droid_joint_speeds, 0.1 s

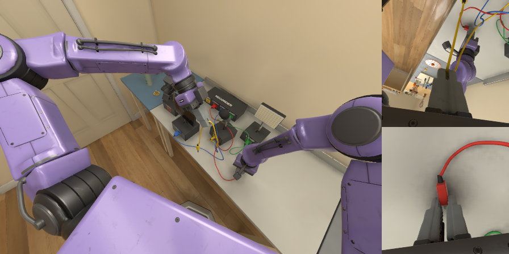R joints 124 -10 15 111 -23 -17 60, 408 -122 28, -1 0 -100, 20 98 0, 11. L joints 144 50 47 117 -1 -73 -39, 385 85 362, -23 -60 -76, 97 -17 -16, 3. Torso joints 824. Base. Camera 118 28 710, 54 22 -81, 38 -92 0

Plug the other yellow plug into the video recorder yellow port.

[-0.04, 0.00, -0.01, -0.04, 0.00, 0.02, -0.01, 0.68, -0.01, -0.01, 0.00, -0.01, 0.00, 0.00, 0.00, 1.00, 0.000, 0.000, 0.000, 0.00]
